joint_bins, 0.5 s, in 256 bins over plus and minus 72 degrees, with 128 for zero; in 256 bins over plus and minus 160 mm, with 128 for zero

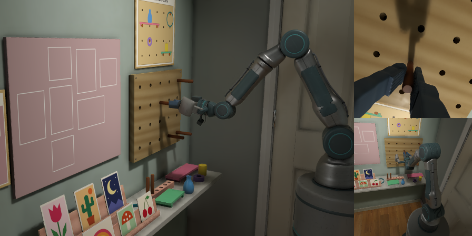R joints -23 22 121 11 -54 -7, 685 235 382, 97 24 1, -24 97 0, 14. Torso joints 131. Base. Camera -457 1544 665, 63 -75 -19, -76 -65 2

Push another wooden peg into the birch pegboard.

129 133 120 127 132 128 0 128 128 128 128
